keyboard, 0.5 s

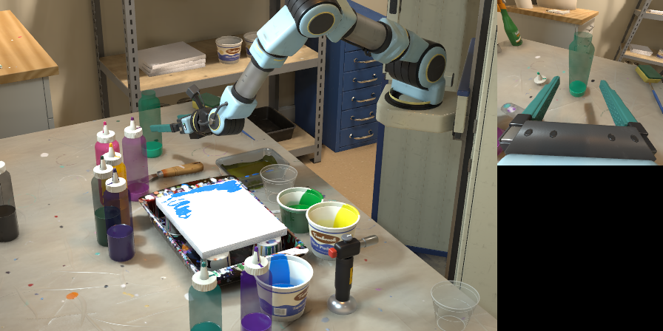R -213 908 1976, -65 34 68, 72 0 69, 80. Camera 1786, 0 46 89, 100 0 0

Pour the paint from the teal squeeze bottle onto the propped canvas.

> a8 f3 w8
